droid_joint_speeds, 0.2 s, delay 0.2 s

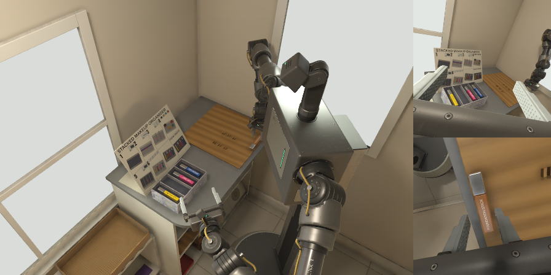R joints 33 92 -131 122 9 -30 -144, 35 -512 78, 0 -1 -100, 75 -66 0, 42. L joints 39 59 -51 128 -20 14 -111, 435 115 425, 18 -98 -7, -98 -19 8, 110. Torso joints 903. Base. Camera 479 778 1381, -8 -71 -70, -99 11 0

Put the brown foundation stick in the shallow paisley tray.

[-0.66, -0.30, 0.57, -0.29, 0.10, 0.02, 0.08, 0.62, -0.01, 0.01, 0.00, 0.00, 0.01, 0.00, 0.00, 0.00, 0.001, 0.000, 0.000, 0.00]
